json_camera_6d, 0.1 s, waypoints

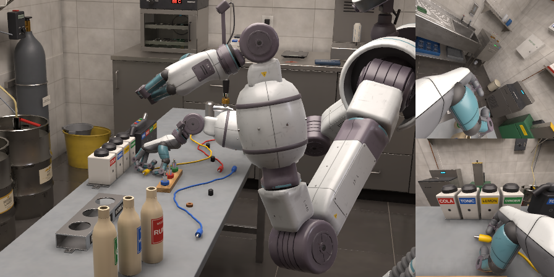R -218 132 2318, -25 94 -23, -91 -14 40, 20, tips 25 30 133, 25 87 135, 8 54 93. L -124 -112 1365, -72 20 67, 52 -49 70, 20, tips 24 -30 133, 25 -87 135, 9 -54 93. Base. Camera 1586, 1 -96 -28
{"right": {"position": [-0.218, 0.132, 2.318], "rotation": [-0.342, -0.309, -0.888, -0.906, -0.141, 0.399], "gripper": 0.020, "thumb": [0.025, 0.030, 0.133], "index": [0.025, 0.087, 0.135], "middle": [0.008, 0.054, 0.093]}, "left": {"position": [-0.124, -0.112, 1.365], "rotation": [-0.467, -0.850, -0.243, 0.517, -0.486, 0.705], "gripper": 0.020, "thumb": [0.024, -0.030, 0.133], "index": [0.025, -0.087, 0.135], "middle": [0.009, -0.054, 0.093]}, "base": [0.000, 0.000, 0.000]}

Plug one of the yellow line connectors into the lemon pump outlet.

{"right": {"position": [-0.219, 0.134, 2.319], "rotation": [-0.349, -0.316, -0.882, -0.903, -0.140, 0.407], "gripper": 0.021, "thumb": [0.024, 0.030, 0.133], "index": [0.025, 0.087, 0.135], "middle": [0.008, 0.054, 0.092]}, "left": {"position": [-0.125, -0.111, 1.366], "rotation": [-0.469, -0.850, -0.242, 0.515, -0.485, 0.706], "gripper": 0.020, "thumb": [0.024, -0.029, 0.132], "index": [0.025, -0.087, 0.135], "middle": [0.008, -0.054, 0.094]}, "base": [0.000, 0.000, 0.000]}
